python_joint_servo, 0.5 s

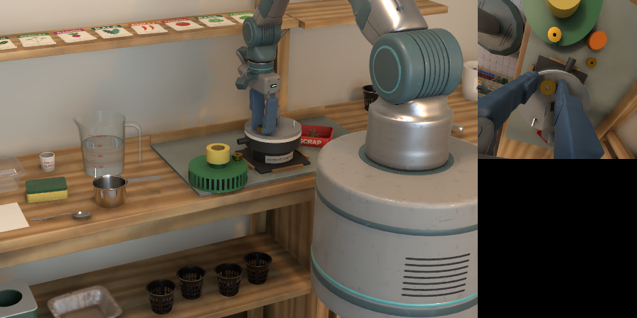R joints -16 56 88 0 36 83, 619 171 117, 0 0 -100, 92 39 0, 33. Torso joints 326. Base. Camera -1252 515 867, 90 -14 -41, -15 -99 2
arm.servo_j([-0.282, 0.973, 1.543, 0.000, 0.622, 1.452])
arm.gripper.move(0.033)
torso.move(0.326)
base.move(0.000, 0.000, 0.000)

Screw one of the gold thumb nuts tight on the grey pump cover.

arm.servo_j([-0.302, 0.954, 1.589, 0.003, 0.590, 0.382])
